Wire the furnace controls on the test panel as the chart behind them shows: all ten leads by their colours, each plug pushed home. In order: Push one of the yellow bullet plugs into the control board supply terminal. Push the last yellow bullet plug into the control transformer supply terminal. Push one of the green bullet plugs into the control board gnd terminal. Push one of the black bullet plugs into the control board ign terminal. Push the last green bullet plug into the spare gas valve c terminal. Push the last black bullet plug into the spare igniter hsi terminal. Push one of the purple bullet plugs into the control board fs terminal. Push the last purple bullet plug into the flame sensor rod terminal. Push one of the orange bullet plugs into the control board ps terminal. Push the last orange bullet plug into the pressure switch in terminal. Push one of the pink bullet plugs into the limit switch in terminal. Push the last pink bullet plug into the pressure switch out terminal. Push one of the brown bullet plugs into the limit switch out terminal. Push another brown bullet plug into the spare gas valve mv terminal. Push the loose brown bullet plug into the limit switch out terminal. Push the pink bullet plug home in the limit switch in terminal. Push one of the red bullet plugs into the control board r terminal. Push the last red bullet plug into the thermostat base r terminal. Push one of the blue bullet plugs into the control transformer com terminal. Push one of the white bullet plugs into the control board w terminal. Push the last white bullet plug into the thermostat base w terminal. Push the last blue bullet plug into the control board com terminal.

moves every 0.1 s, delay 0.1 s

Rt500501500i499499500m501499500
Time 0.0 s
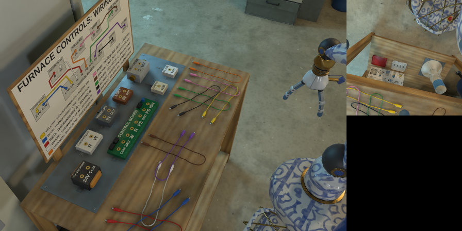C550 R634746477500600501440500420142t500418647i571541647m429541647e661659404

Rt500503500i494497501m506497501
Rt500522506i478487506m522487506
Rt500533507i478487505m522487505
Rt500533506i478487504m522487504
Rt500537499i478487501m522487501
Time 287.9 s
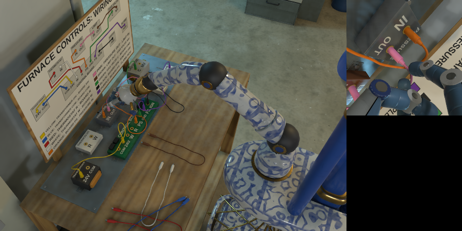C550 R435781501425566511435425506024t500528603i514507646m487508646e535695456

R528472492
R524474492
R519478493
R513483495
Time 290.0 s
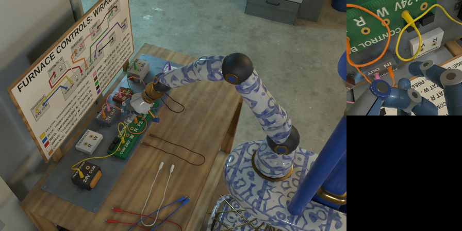C550 R455772470441580497427445460024t500528603i514507646m487508646e551674441

R523510460518471487500e505493482
R524508464520470487500e506493482
R524505469521469487500e507493481
R523502474523468488500e508493481
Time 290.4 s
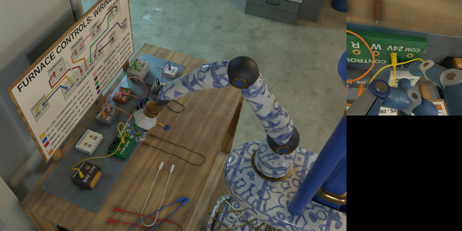C550 R465777452457590499445473421024t500528603i514507646m487508646e553671434

R520498478524468490500e510493482
R516495480525468492500e511494483
R511491482525469494500e512494484
R506487484525469496500e512494485
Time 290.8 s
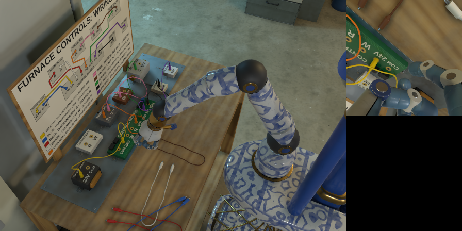C550 R474777443468594514488511401024t500528603i514507646m487508646e558668427

R501485484525470498500e512494487
R497483482524471500500e512494488
R494481481522472502500e512495489
R493480479520473503500e512495491
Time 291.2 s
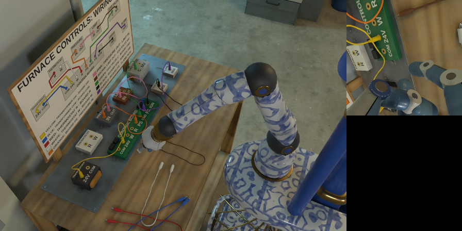C550 R474770436460586531531545416024t500528603i514507646m487508646e563666421

R492481477518475504500e511496492
R492482477516478504500e510496493
R493483477514480504500e509497495
R494485478512483505500
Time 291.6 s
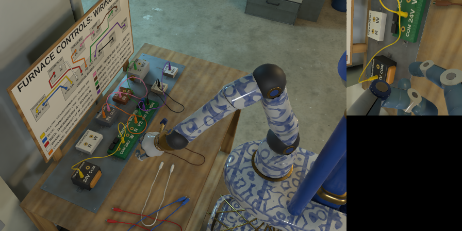C550 R471762426443574535554566447024t500528603i514507646m487508646e568664418

R495487481510486504500
R496491485507489503500
R498493490505492502500
R499496494502496502500
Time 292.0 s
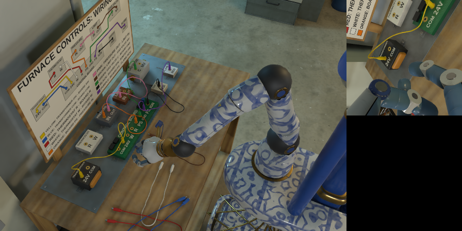C550 R468756418432566532559575470024t500528603i514507646m487508646e571663416

hold
hold
R500500501500500500500
hold
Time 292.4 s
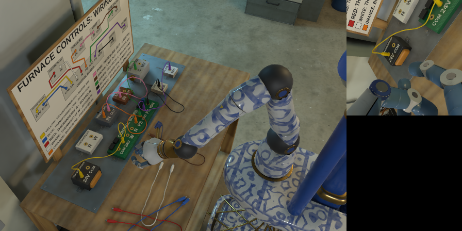C550 R468755416430564531559577474024t500528603i514507646m487508646e571663416

R500502501
R500509500
R500518500
R500526500
R500529500
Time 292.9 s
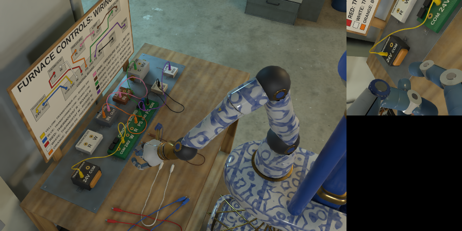C550 R468759416430564531559577474024t500528603i514507646m487508646e569664415

R500524500
R501517500
hold
R500502500
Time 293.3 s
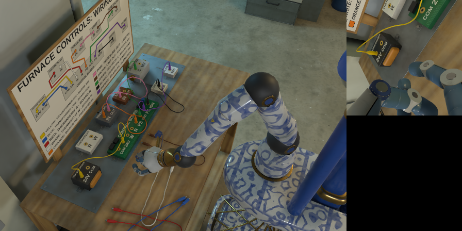C550 R468769416430564531559577474024t500528603i514507646m487508646e562667413

R500500500
hold
hold
B500494500
B500483500
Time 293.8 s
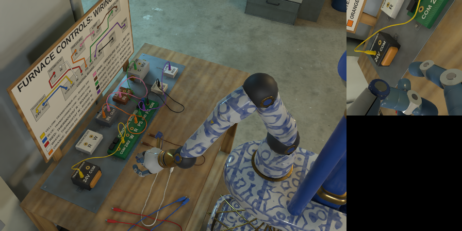C550 R468770416430564531559577474024t500528603i514507646m487508646e562667413

R501499502500500500500 B501471501
B501462501
B501453501
B501447501
